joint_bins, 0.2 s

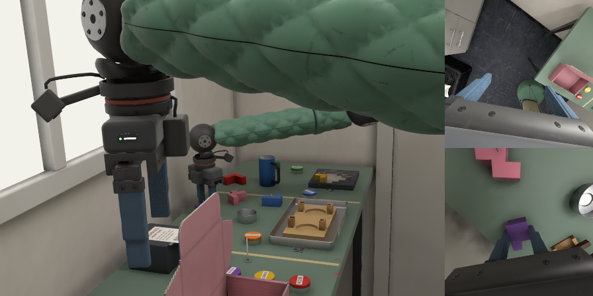R joints 41 56 -46 78 65 -85 146, 805 -600 29, 0 0 -100, -72 69 0, 38. L joints 90 63 -83 102 -88 97 -141, 767 423 387, 0 0 -100, 0 -100 0, 110. Torso joints 830. Base. Camera 661 914 593, 6 -97 -25, -100 -5 -5

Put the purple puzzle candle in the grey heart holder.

128 129 129 130 129 128 128 66 128 128 128 128 128 128 128 255 128 128 128 128
